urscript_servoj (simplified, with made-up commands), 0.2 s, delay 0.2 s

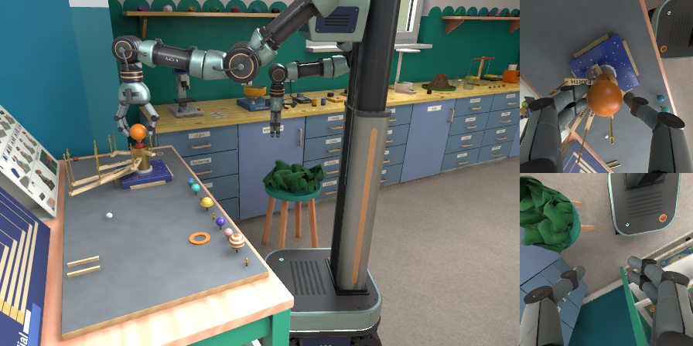R joints -46 4 130 1 -84 -80, 175 -255 46, 0 -3 -100, 13 99 -3, 60, tips 0 -39 146, 12 38 146, -12 38 146. L joints 41 -9 59 -7 -101 -3, 618 156 164, 0 0 -100, -99 13 0, 49, tips 0 33 145, 12 -32 146, -12 -33 146. Torso joints 798. Base. Camera 292 1215 477, -3 -92 -39, -100 3 1
right: servoj([-0.7978, 0.0626, 2.2697, 0.0092, -1.4684, -1.3995])
right: rq_move(135)
right: set_thumb([0.000, -0.039, 0.146])
right: set_index([0.012, 0.038, 0.146])
right: set_middle([-0.012, 0.038, 0.146])
left: servoj([0.7223, -0.1635, 1.0328, -0.1291, -1.7567, -0.0486])
left: rq_move(156)
left: set_thumb([0.000, 0.033, 0.145])
left: set_index([0.012, -0.032, 0.146])
left: set_middle([-0.012, -0.033, 0.146])
set_torso([0.798])
set_base([0.000, 0.000, 0.0000])

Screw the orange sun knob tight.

right: rq_move(134)
left: servoj([0.7268, -0.1674, 1.0675, -0.1325, -1.7953, -0.0514])
left: rq_move(154)
left: set_thumb([0.000, 0.034, 0.146])
left: set_index([0.012, -0.033, 0.146])
left: set_middle([-0.012, -0.032, 0.146])
set_base([0.000, 0.000, -0.0003])
